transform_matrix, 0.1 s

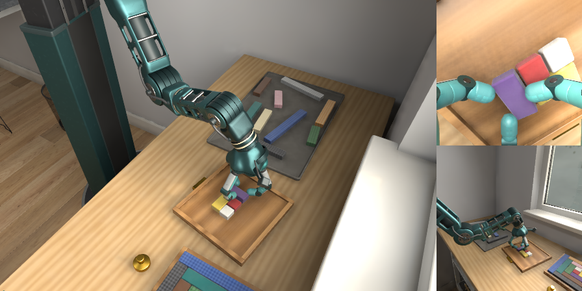R 518 -267 779, -7 -17 -98, -99 -11 9, 35, tips 0 -26 136, 24 14 136, -21 12 135. Base. Camera 634 -785 1473, -23 67 -70, 95 32 0
matrix: 0.129 -0.989 -0.074 0.518 -0.979 -0.115 -0.170 -0.267 0.160 0.095 -0.983 0.779; gripper: 0.035; thumb: 0.000 -0.026 0.136; index: 0.024 0.014 0.136; middle: -0.021 0.012 0.135
base: 0.000 0.000 0.000

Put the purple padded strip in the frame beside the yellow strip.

matrix: 0.129 -0.989 -0.073 0.518 -0.979 -0.115 -0.171 -0.268 0.160 0.094 -0.983 0.778; gripper: 0.020; thumb: 0.000 -0.026 0.135; index: 0.021 0.012 0.135; middle: -0.020 0.012 0.135
